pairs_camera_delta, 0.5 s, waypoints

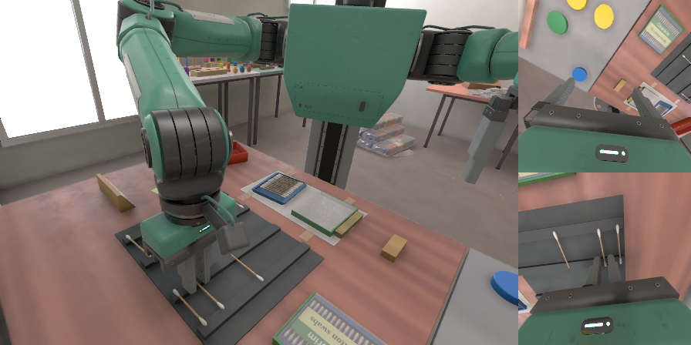R -89 150 392, -6 87 49, -66 33 -68, 13. L 302 11 300, -6 87 49, -94 -22 28, 110. Camera 351, 6 -87 -49

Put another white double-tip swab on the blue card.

R: position x=+0 y=+0 z=+1 rotation rx=-0.3 ry=+0.1 rz=-0.2 grip=-8 | L: position x=+0 y=+0 z=+0 rotation rx=-0.1 ry=+0.0 rz=+0.0
